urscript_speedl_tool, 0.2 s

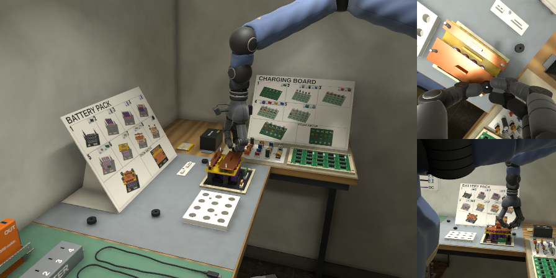R 100 431 1049, -1 100 0, -24 -1 97, 12, tips 0 -19 158, 15 16 160, -15 15 160. Base. Camera 1320, 0 35 94, 100 -1 0

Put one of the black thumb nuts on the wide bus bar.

speedl(in_tool([-0.003, 0.003, -0.016, 0.00, 0.00, 0.00]), a=5)
rq_move(255)
set_thumb([0.000, 0.005, 0.000])
set_index([0.000, -0.005, 0.000])
set_middle([0.000, 0.000, 0.000])
set_base([0.000, 0.000, 0.00])
